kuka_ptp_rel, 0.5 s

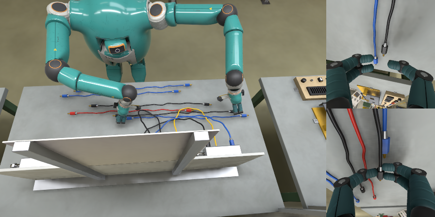R joints 109 21 -85 76 88 -98 76, 480 10 23, 2 -33 -94, 100 3 1, 8, tips 0 -14 130, 12 10 130, -12 13 132. L joints 89 101 -87 89 82 -66 15, 480 619 59, 17 34 -93, -98 1 -17, 27, tips 0 23 129, 12 -22 130, -12 -21 130. Torso joints 438. Base. Camera 885 182 931, -43 6 -90, 7 100 3

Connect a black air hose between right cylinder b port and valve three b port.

R: GRIP(0.0)
L: PTP_REL {A1 -3.21, A2 -0.83, A3 -1.03, A4 0.48, A5 -1.21, A6 4.38, A7 1.16}
